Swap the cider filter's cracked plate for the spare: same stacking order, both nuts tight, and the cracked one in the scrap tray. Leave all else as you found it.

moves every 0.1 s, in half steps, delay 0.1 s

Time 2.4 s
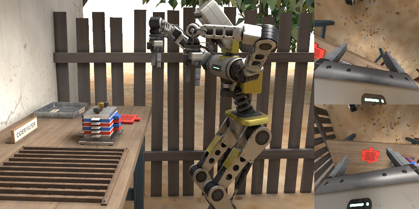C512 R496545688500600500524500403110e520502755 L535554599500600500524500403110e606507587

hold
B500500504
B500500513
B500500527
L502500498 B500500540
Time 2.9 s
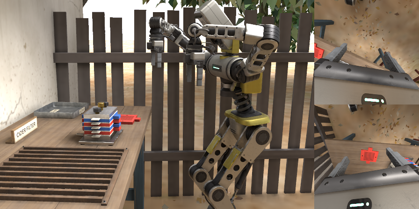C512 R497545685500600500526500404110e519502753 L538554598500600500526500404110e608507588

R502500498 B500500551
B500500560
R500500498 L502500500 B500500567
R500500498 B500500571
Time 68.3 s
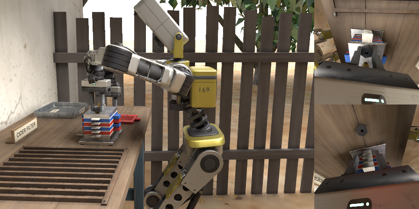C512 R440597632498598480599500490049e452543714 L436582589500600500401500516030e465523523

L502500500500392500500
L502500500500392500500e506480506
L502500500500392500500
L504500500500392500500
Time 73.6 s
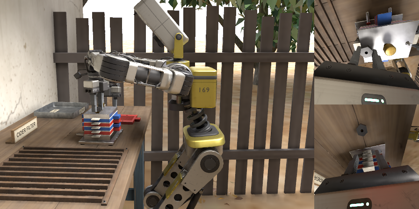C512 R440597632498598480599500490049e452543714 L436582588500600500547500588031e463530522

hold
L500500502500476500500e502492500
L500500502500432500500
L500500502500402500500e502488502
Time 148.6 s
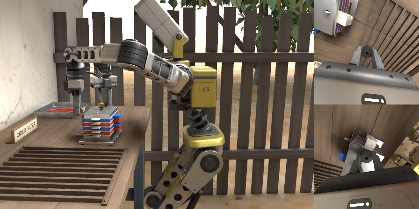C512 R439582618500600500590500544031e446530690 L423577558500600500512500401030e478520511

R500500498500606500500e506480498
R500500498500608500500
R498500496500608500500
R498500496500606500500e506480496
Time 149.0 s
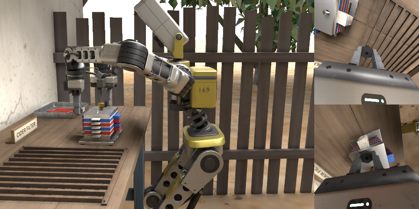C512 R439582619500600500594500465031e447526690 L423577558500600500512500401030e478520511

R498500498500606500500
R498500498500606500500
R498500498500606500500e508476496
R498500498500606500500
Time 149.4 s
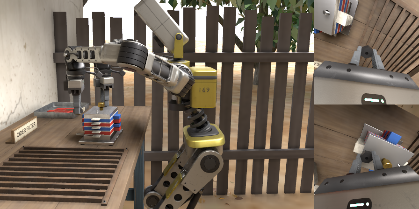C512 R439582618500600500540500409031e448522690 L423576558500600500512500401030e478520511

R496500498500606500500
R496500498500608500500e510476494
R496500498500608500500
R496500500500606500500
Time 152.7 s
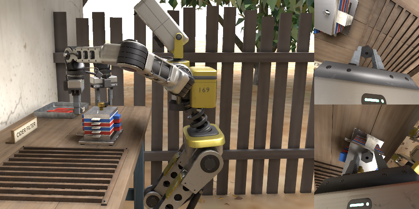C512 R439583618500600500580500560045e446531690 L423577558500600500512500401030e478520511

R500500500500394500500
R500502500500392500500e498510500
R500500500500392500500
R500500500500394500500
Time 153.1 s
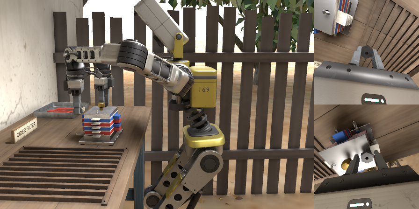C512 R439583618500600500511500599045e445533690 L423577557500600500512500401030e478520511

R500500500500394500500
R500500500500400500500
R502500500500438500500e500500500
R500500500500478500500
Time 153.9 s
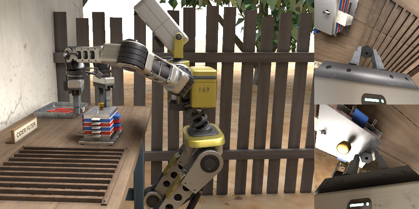C512 R439583618500600500438500578045e444536690 L423577557500600500512500401030e478520511

R500500500500500500464
R500500500
R500500500500506502500
R500500500500544500500
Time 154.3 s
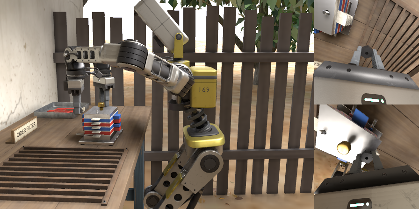C512 R439583618500600500438500579031e444536690 L423577557500600500512500401030e478520511

R500500500500584500500
R500500500500600500500
R500500500500602500500e504482502
R500500500500604500500
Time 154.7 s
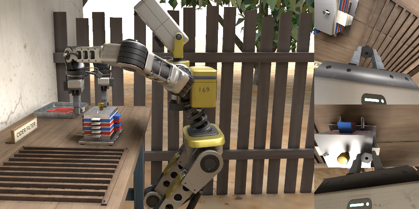C512 R439583618500600500495500600031e444535690 L423577558500600500512500401030e478520511

R500500500500604500500
R500500498500604500500
R500500498500604500500e504482502
R500500498500604500500
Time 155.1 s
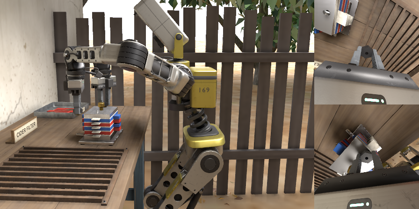C512 R439583618500600500567500574031e445532690 L423576558500600500512500401030e478520511

R500500498500604500500
R500500498500604500500
R500500498500604500500e504482498
R500500498500604500500
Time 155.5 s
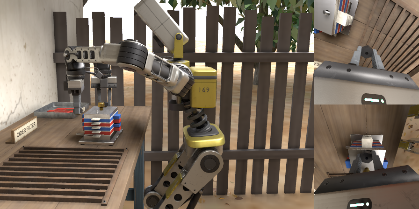C512 R439583618500600500600500505031e446529690 L423577558500600500512500401030e478520511

R498500498500604500500
R498500498500604500500e506480496
R498500498500604500500
R498500498500604500500
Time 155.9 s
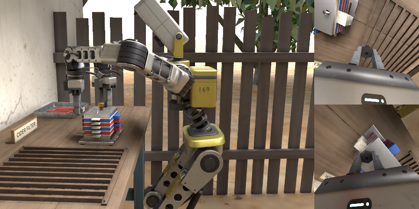C512 R439583618500600500574500433031e447525690 L423577558500600500512500401030e478520511

R498500498500604500500e508478496
R498500498500604500500
R498500498500604500500
R496500498500604500500e510476494
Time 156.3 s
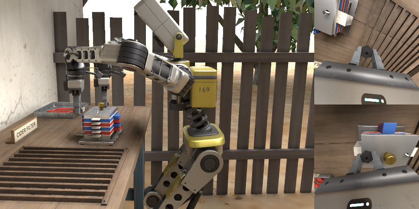C512 R439583618500600500505500400031e449521690 L423577558500600500512500401030e478520511

R496500498500604500500
R496500500500606500500
R498500500500606500500e512472493
R498500500500606500500
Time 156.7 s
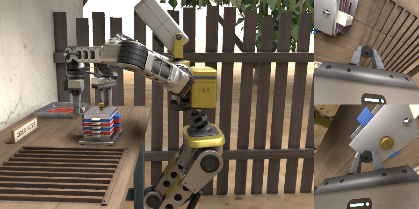C512 R439583618500600500433500425031e451516688 L423576557500600500512500401030e478520511

R498500500500600500500
R498500500500566500500
hold
hold
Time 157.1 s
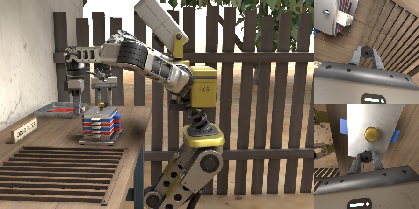C512 R439583618500600500404500472031e453511687 L423577557500600500512500401030e478520511

hold
R498500500500506500514
hold
hold
hold
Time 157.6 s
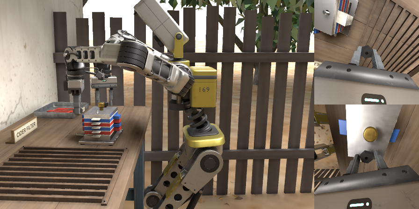C512 R439583618500600500404500473045e453511687 L423577558500600500512500401030e478520511

hold
hold
R500474500
R502448504500496500540e516476505
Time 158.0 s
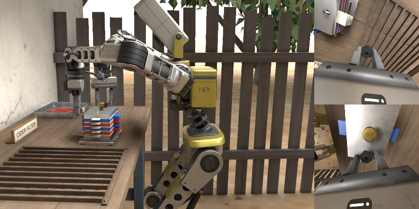C512 R439582618500600500403500474045e453511687 L423577557500600500512500401030e478520511

R503442514500484500540
R505450526500468500540 L502500502500496500500
R508462546500446500526 L505500516500478500500
R511474564500426500500 L511500529500456500500
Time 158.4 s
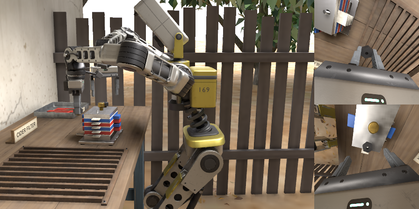C512 R439570622500600500410500457109e456507691 L423577558500600500516500401030e478520511

R512480574500418500500 L518500543500436500500
R512482574502416500500e517518569 L523502551500424500500e491476522
R514484571502416500500e521518565 L523502555500420500500e489470527
R514482571502416500500e523522565 L523502555500418500500e487472529
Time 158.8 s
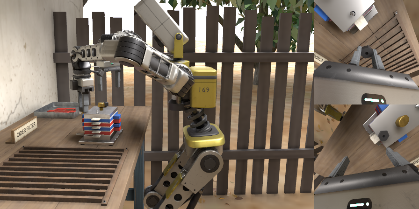C512 R442566638500600500451500413110e459511706 L427577568500600500561500421030e477516515

R512482572502416500500e525526563 L523502555502416500500e490472531
R511484568500420500500e527528559 L523504553502416500500e490470533
R509488556500434498500e522522545 L523502553500418500500e490468537
R506490540502454500500 L523502553500422500500e490470539
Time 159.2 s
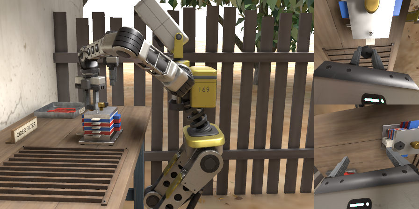C512 R445562653499600499510499401110e465517721 L432578580500600500596500472030e474510522

R503496520502476500500 L518502543500436500500e494476534
L513500529502452500500e497482526
R500500500 L507500516502474500500
R500500500500500500500
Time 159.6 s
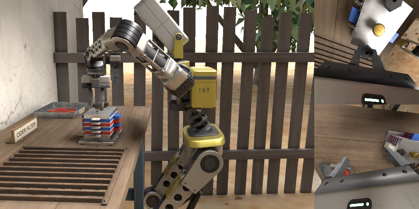C512 R446561657500600500526500403110e467519725 L436578588500600500599500515030e473504529

R500500500 L500500500500498500500
hold
hold
L498504500
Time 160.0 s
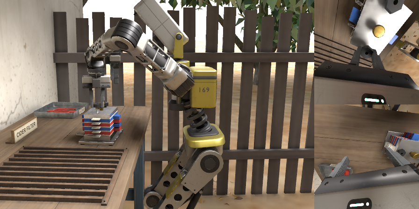C512 R446561657500600500526500403110e467519725 L436578588500600500599500517030e473504529

L496506498
L496510498
L500512500
L502514500
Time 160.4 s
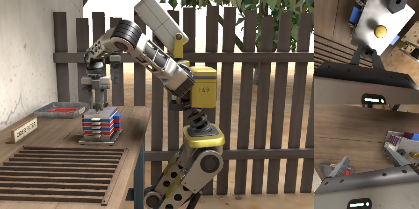C512 R446561657500600500526500403110e467519725 L435579588500600500599500517030e472504529

L502518500
hold
hold
L502504500
L502492500
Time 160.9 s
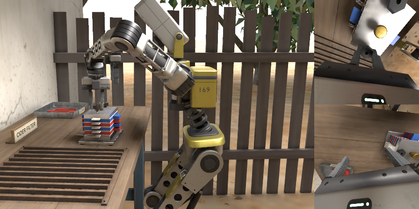C512 R446561657500600500526500403110e467519725 L435579588499600500599501517030e472504529

L502488500
hold
hold
L498500500
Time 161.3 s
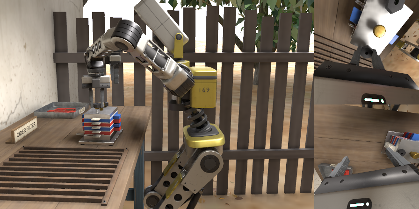C512 R446561657500600500526500403110e467519725 L436578588500600500599500517030e473504529

hold
L500502500
L500506498
L500510498498500498500
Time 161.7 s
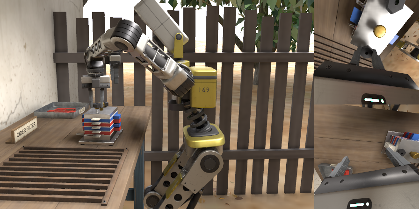C512 R446561657500600500526500403110e467519725 L435578588500600500599500517030e473504529

L500514500
L500514500500500500500
L500516500
L500518500
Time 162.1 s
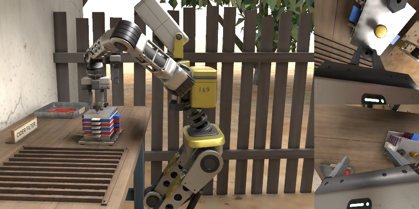C512 R446561657500600500526500403110e467519725 L435579588500600499599500517030e472505529

hold
hold
L500504500
L500492500
L500488500
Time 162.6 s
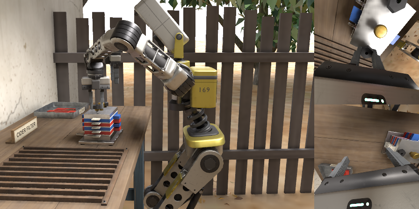C512 R446561657500600500526500403110e467519725 L435579588500600500599500517030e472505529

hold
hold
hold
L500502502
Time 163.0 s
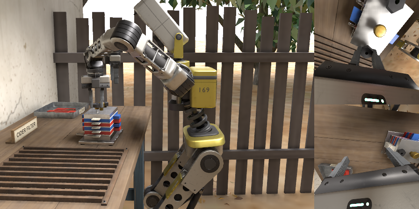C512 R446561657500600500526500403110e467519725 L435578588500600500599500517030e472504529

L500506504
L500510504
L500512502
L500514500502500502500
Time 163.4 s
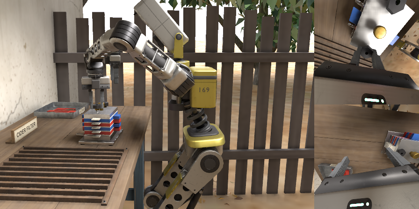C512 R446561657500600500526500403110e467519725 L435579589500600500599500517030e472505530

L500516500
L500518500
hold
L500518500500500498500
hold
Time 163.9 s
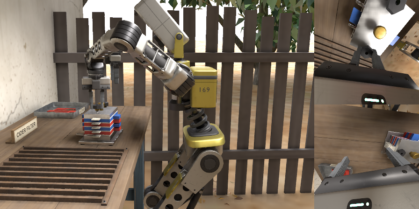C512 R446561657499600500526500403110e467519725 L435579589499600500599501517030e472505529

L500516500
L500504500
L500490500e504492504
L500488500
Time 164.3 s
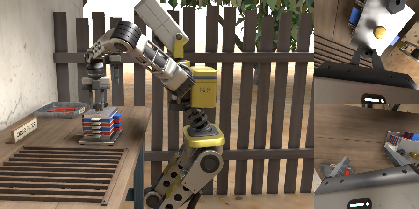C512 R446561657500600500526500403110e467519725 L435579589500600500599500517030e472505529

hold
hold
hold
L502502498
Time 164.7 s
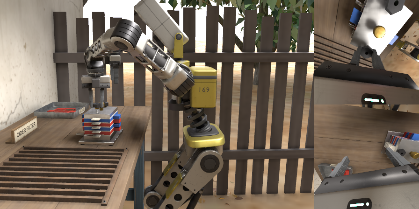C512 R445561657500600500526500403110e467519725 L435578589500600500599500517030e472504530

L502506498
L502510498
L500514500498500500500
L500514500
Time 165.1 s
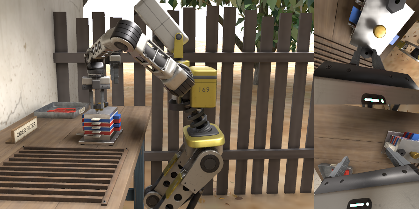C512 R446561657500600500526500403110e467519725 L436580588500600500599500517030e472504529

L500512500
L500506500
L500502500
hold
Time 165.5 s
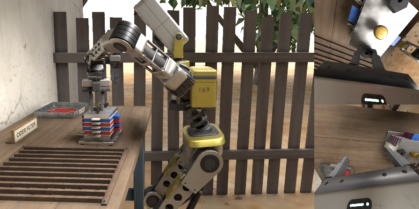C512 R446561657500600500526500403110e467519725 L436582588500600500599500517030e471505530

hold
L500502500500546500500
L500502500500590500500e491522488
L500502500500606500500
L500502500500608500500
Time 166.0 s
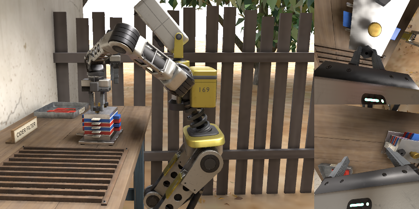C512 R446561657500600500526500403110e467519725 L436582588500600500599500483030e470507528

L500504500500608498500e490522491
L500504500500606498500
L500504500500606500500
L500504500500608498500e492522492
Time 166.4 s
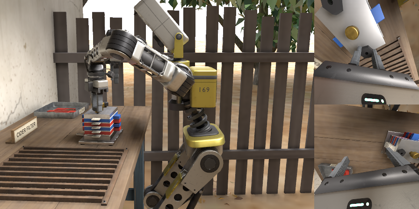C512 R446561657500600500526500403110e467519725 L436582588500600500556500417030e468512526

L500504500500608498500
L500504500500608500500
L500504498500608500500e494518494
L500504498498606498500
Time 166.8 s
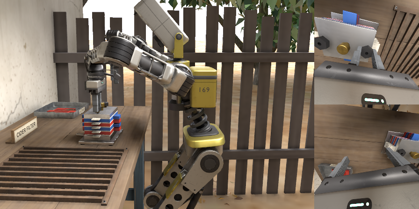C512 R446561657500600500526500403110e467519725 L436582588500600500477500403030e467518524

L500504498498606500500
L500504498500608500500e494518498
L500504498498608500500
L500504498498606500500
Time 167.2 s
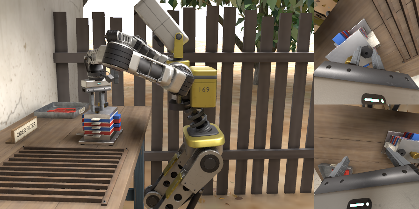C512 R446561657500600500526500403110e467519725 L436582589500600500414500450030e465521523

L500504498498606500500e496512498
L500504498500608500500
L500504498498608500500
L500504498498608500500e494514500
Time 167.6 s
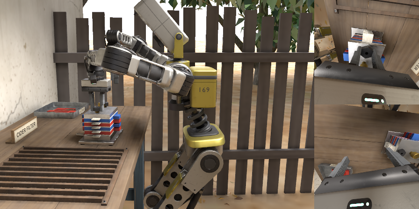C512 R446561657500600500526500403110e467519725 L436582589500600500404500528030e464525522

L500504498500608500500
L500504498500608500500
L500504498498606500500e496512500
L498504498500606500500
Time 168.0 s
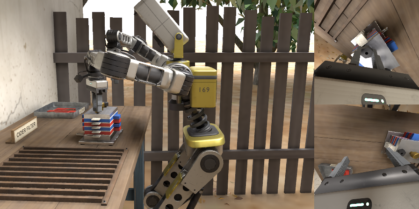C512 R446561657500600500526500403110e467519725 L436582589500600500455500589030e463528522

L498504498500608500500
L498504498500608500500e496512500
L498504500500608500500
L498504500500600500514
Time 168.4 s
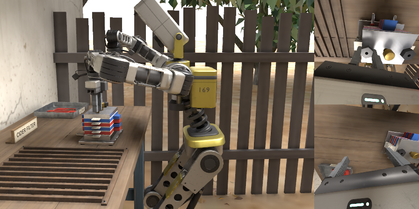C512 R446561657500600500526500403110e467519725 L436582588500600500534500594030e463531522

L500504500500562500500e498504502
L500502500500522500500
hold
hold
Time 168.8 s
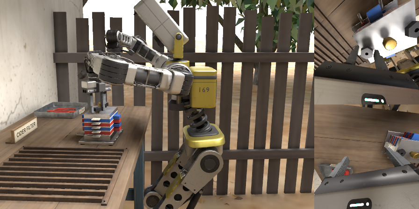C512 R446561657500600500526500403110e467519725 L436582588500600500574500567044e462532522

hold
L500500500500454500500
L500500500500408500500
L500500500500392500500e504486500
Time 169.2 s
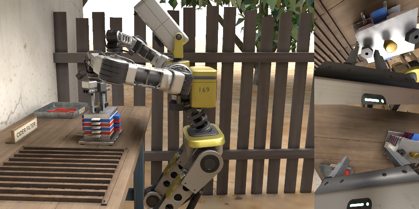C512 R446561657500600500526500403110e467519725 L436582588500600500556500583044e462532522

L500500500500390500500
L500500500500390500500
L500500500500390500500e504484502
L500498500498390500500
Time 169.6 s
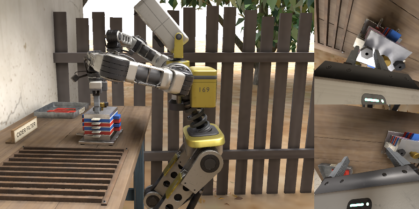C512 R446561657500600500526500403110e467519725 L436582588500600500477500597044e463530522

L500498502498392500500
L500500500500392500500e504484504
L500500500500390500500
L500500500500390502500
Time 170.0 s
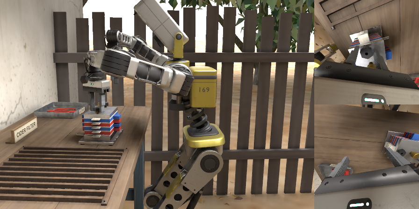C512 R446561657500600500526500403110e467519725 L436582588500600500412500548044e464526522

L500500500500392500500e506482502
L500500498500392500500
L500498500500390500500
L500500500500390500500e506482504
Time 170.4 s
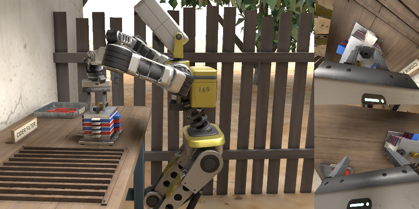C512 R446561657500600500526500403110e467519725 L436582588500600500405500468044e465522523

L500500500500390500500
L500498500500392500500
L500498500500392500500e506480506
L500500500500390500500
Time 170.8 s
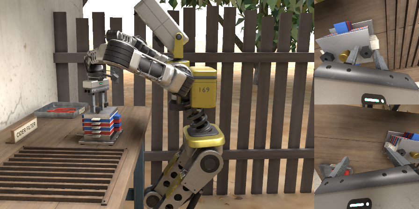C512 R446561657500600500526500403110e467519725 L436582588500600500459500409044e466519523

L500500502500390500500
L500500500500392500500e508476510
L500500500500392500500
L500498500500390502500
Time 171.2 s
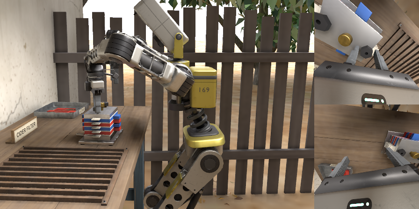C512 R446561657500600500526500403110e467519725 L436582588500600500540500408044e468514525

L500500500500390500500e508476510
L500500500500392500500
L500498500500398500500
L500500500500436500500
